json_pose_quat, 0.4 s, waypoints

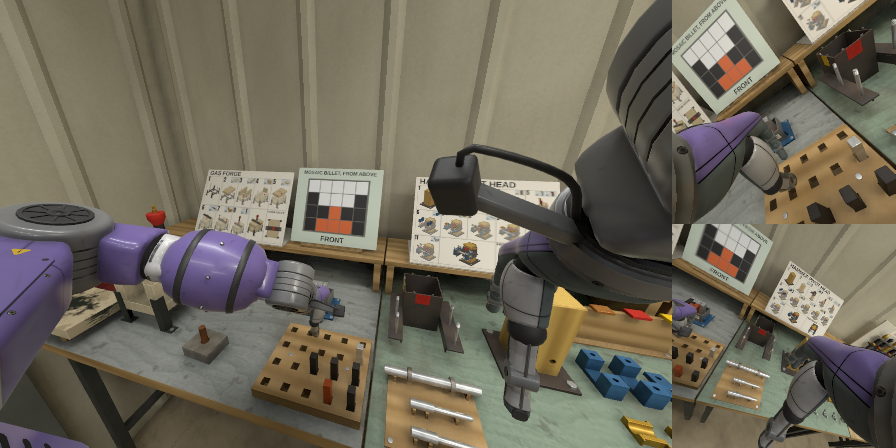R 408 -17 1103, 0 0 -100, 100 0 0, 96, tips 15 -12 123, 21 106 124, 4 106 125, -13 107 122. L 534 287 872, 5 6 -100, -96 -29 -6, 12, tips 15 -27 125, 15 -66 125, 6 -43 74, -10 -41 66. Base. Camera 187 45 1281, 82 46 -34, 49 -87 0
{"right": {"position": [0.408, -0.017, 1.103], "rotation": [0.000, -0.707, -0.707, 0.000], "gripper": 0.096, "thumb": [0.015, -0.012, 0.123], "index": [0.021, 0.106, 0.124], "middle": [0.004, 0.106, 0.125], "ring": [-0.013, 0.107, 0.122]}, "left": {"position": [0.534, 0.287, 0.872], "rotation": [0.038, -0.802, 0.596, -0.002], "gripper": 0.012, "thumb": [0.015, -0.027, 0.125], "index": [0.015, -0.066, 0.125], "middle": [0.006, -0.043, 0.074], "ring": [-0.010, -0.041, 0.066]}, "base": [0.000, 0.000, 0.000]}

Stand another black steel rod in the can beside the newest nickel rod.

{"right": {"position": [0.408, -0.018, 1.103]}, "left": {"position": [0.485, 0.264, 0.848], "rotation": [0.016, -0.798, 0.602, -0.014], "gripper": 0.011, "thumb": [0.015, -0.028, 0.124], "index": [0.016, -0.065, 0.125]}}
